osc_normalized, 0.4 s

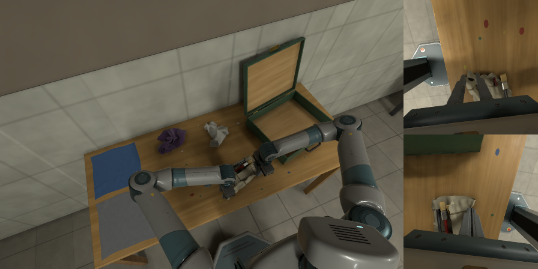R 469 -187 38, 0 0 -100, -100 0 0, 2. L 435 41 60, 0 0 -100, 100 2 0, 30. Base. Camera 139 231 1168, 52 -16 -84, -36 -93 -4

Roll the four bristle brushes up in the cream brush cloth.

[0.004, -0.003, -0.005, 0.000, 0.000, 0.000, 0.94, 0.410, -0.106, 0.013, 0.005, 0.010, 0.104, 0.49, 0.000, 0.000, 0.000]
